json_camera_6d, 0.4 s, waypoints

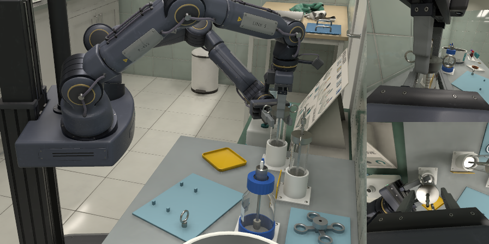R 276 -37 1307, -1 91 42, -19 41 -89, 62. L 277 -1 1315, 16 41 -90, -99 6 -15, 43. Base. Camera 1486, 1 -91 -41
{"right": {"position": [0.276, -0.037, 1.307], "rotation": [0.981, 0.085, -0.173, -0.192, 0.407, -0.893], "gripper": 0.062}, "left": {"position": [0.277, -0.001, 1.315], "rotation": [0.010, -0.910, -0.414, -0.987, 0.057, -0.148], "gripper": 0.043}, "base": [0.000, 0.000, 0.000]}

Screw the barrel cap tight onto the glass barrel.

{"right": {"position": [0.276, -0.037, 1.308], "rotation": [0.980, 0.089, -0.180, -0.200, 0.406, -0.891], "gripper": 0.043}, "left": {"position": [0.277, -0.001, 1.315], "rotation": [0.009, -0.910, -0.414, -0.987, 0.058, -0.149], "gripper": 0.031}, "base": [0.000, 0.000, 0.000]}
